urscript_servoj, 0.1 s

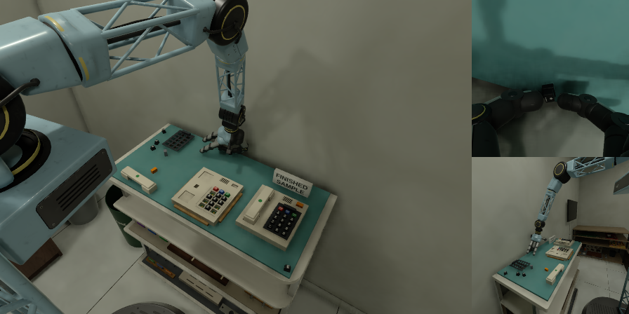R joints 20 84 14 77 -17 7 -107, 820 -89 29, 26 12 -96, -24 97 6, 17, tips 0 -21 158, 30 124 157, 0 19 160, -30 124 157. Torso joints 905. Base. Camera -98 -452 896, 69 25 -68, 37 -93 3
servoj([0.3445, 1.4691, 0.2433, 1.3443, -0.2920, 0.1281, -1.8660])
rq_move(227)
set_thumb([0.000, -0.021, 0.158])
set_index([0.030, 0.124, 0.157])
set_middle([0.000, 0.019, 0.160])
set_ring([-0.030, 0.124, 0.157])
set_torso([0.905])
set_base([0.000, 0.000, 0.0000])

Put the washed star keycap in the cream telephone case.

rq_move(238)
set_thumb([0.000, -0.017, 0.158])
set_middle([0.000, 0.015, 0.160])
set_base([0.000, 0.000, 0.0003])
